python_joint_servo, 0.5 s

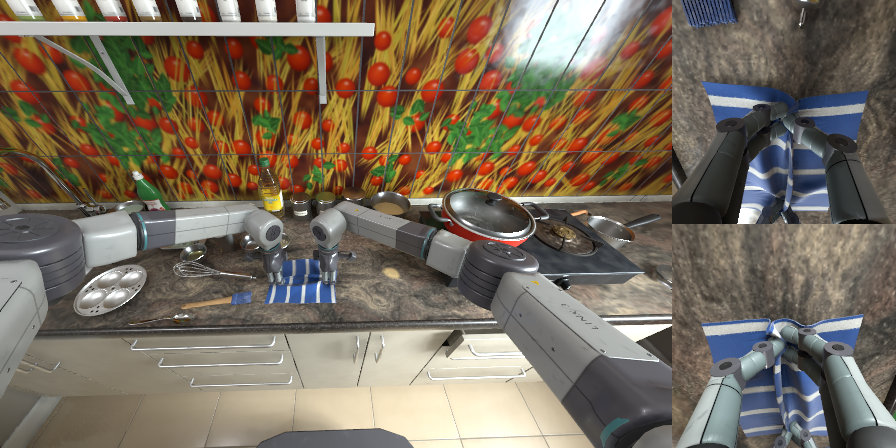R joints 75 11 -85 60 -108 81 51, 572 8 18, 0 0 -100, -100 3 0, 0, tips 0 -8 146, 12 5 147, -12 4 147. L joints 93 33 -115 75 -85 64 40, 572 176 18, 0 0 -100, 100 -2 0, 0, tips 0 8 146, 12 -4 147, -12 -4 147. Torso joints 292. Camera 127 -1 657, 75 -2 -66, -3 -100 0
right.servo_j([1.301, 0.197, -1.490, 1.049, -1.877, 1.406, 0.892])
right.gripper.move(0.000)
right.move_thumb(0.000, -0.008, 0.146)
right.move_index(0.012, 0.005, 0.147)
right.move_middle(-0.012, 0.004, 0.147)
left.servo_j([1.616, 0.579, -2.009, 1.308, -1.481, 1.124, 0.694])
left.gripper.move(0.000)
left.move_thumb(0.000, 0.008, 0.146)
left.move_index(0.012, -0.004, 0.147)
left.move_middle(-0.012, -0.004, 0.147)
torso.move(0.292)

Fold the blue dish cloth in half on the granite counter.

right.servo_j([1.360, 0.207, -1.464, 1.071, -1.845, 1.473, 0.892])
right.move_thumb(0.000, 0.016, 0.133)
right.move_index(0.012, -0.014, 0.138)
right.move_middle(-0.012, -0.012, 0.138)
left.servo_j([1.678, 0.599, -1.978, 1.331, -1.455, 1.197, 0.685])
left.move_thumb(0.000, -0.015, 0.133)
left.move_index(0.012, 0.014, 0.138)
left.move_middle(-0.012, 0.013, 0.138)
